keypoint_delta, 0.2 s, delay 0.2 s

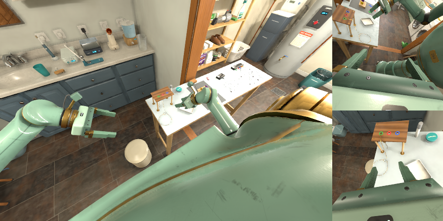R 90 558 446, -55 74 39, 63 6 77, 60. L -223 409 215, 80 58 15, 34 -24 -91, 110. Camera 739, 0 82 57, 100 0 0

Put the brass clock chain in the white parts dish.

R429557509520513513524513491 L500500500
